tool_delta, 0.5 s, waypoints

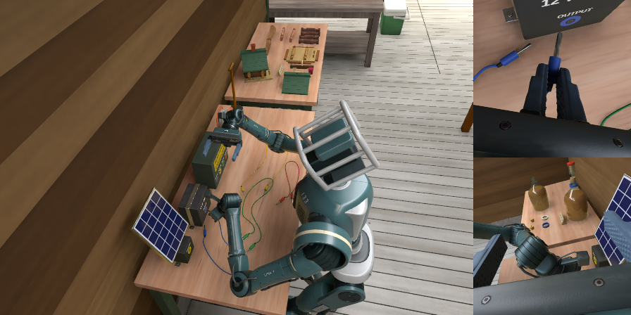R -150 904 958, -30 16 -94, -95 0 30, 110. L -202 1204 904, -41 84 35, 65 1 76, 12. Base. Camera 1298, -6 69 72, 100 9 0

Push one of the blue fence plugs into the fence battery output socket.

R500500500 L523550514528500456488 B500500500
